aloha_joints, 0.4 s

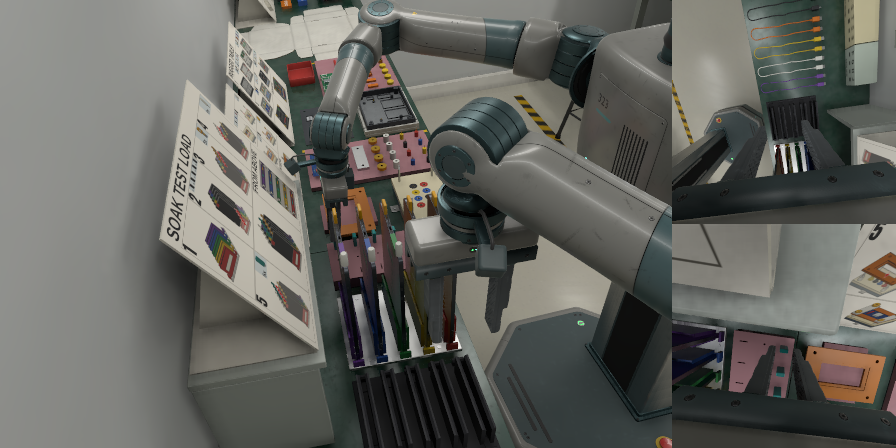R joints 99 38 -108 102 89 -75 67, 631 -205 80, 8 -1 -100, -6 -100 0, 30. L joints 120 53 -94 103 -67 105 -41, 542 325 355, 0 0 -100, 100 -6 0, 60. Torso joints 624. Camera 720 712 893, -8 -75 -65, -97 20 -11
[2.097, 0.921, -1.633, 1.793, -1.177, 1.841, -0.710, 0.47, 1.722, 0.664, -1.879, 1.780, 1.560, -1.302, 1.168, 0.23, 0.624]

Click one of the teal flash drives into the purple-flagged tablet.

[2.096, 0.920, -1.633, 1.792, -1.177, 1.841, -0.711, 0.47, 1.699, 0.662, -1.886, 1.775, 1.537, -1.285, 1.172, 0.23, 0.624]
